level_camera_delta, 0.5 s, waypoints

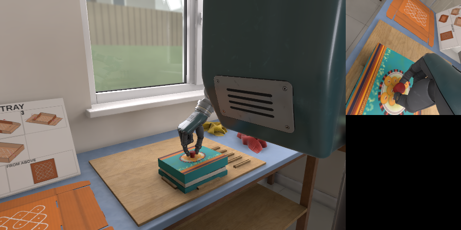R 61 327 713, 3 100 -3, -90 1 -43, 8, tips 15 30 124, 16 61 125, 7 45 63, -10 43 56, -22 41 51. Base. Camera 422, 0 26 97, 100 1 0

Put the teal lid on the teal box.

R502510500500500500492t501512497i502489496m500500500r500500500l501499501 B500500500
